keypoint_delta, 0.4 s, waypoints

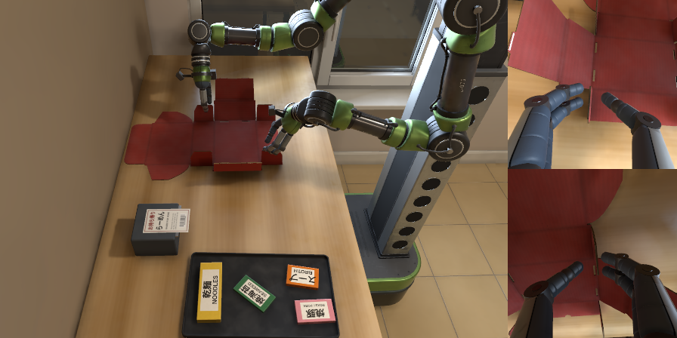R -138 848 1131, 6 100 1, -5 0 100, 26, tips 0 -22 145, 12 21 147, -12 21 147. L 75 835 920, -53 85 -3, -5 0 100, 25, tips 0 22 145, 12 -21 146, -12 -20 146. Base. Camera 928, 2 72 70, 100 -3 0

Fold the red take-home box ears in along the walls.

R500528505499501496497501505t500500500i500500500m500500501 L501529506498498504499498495t500500500i500500500m500501500 B500500500
